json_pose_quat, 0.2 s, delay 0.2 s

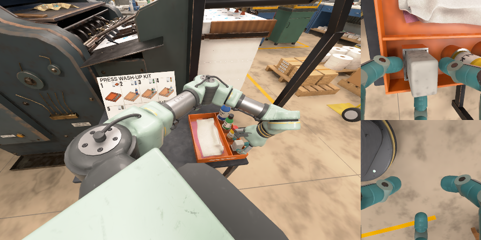R 302 -354 202, 0 -1 -100, 8 -100 1, 55, tips 0 -35 146, 31 18 146, -31 18 146. L 501 99 71, -1 27 -96, 8 96 26, 50, tips 0 33 147, 29 -16 147, -28 -17 146. Base. Head 49 48. Camera 77 57 597, 44 50 -74, 75 -66 0
{"right": {"position": [0.302, -0.354, 0.202], "rotation": [0.007, 0.999, 0.042, 0.002], "gripper": 0.055, "thumb": [0.000, -0.035, 0.146], "index": [0.031, 0.018, 0.146], "middle": [-0.031, 0.018, 0.146]}, "left": {"position": [0.501, 0.099, 0.071], "rotation": [0.010, -0.040, -0.990, -0.134], "gripper": 0.050, "thumb": [0.000, 0.033, 0.147], "index": [0.029, -0.016, 0.147], "middle": [-0.028, -0.017, 0.146]}, "base": [0.000, 0.000, 0.000], "head": [0.853, 0.839]}

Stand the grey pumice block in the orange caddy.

{"right": {"thumb": [0.000, -0.036, 0.146], "index": [0.032, 0.018, 0.146]}, "left": {"position": [0.499, 0.100, 0.100], "rotation": [0.008, -0.040, -0.990, -0.132], "gripper": 0.051, "thumb": [0.000, 0.032, 0.146], "index": [0.029, -0.017, 0.147]}}
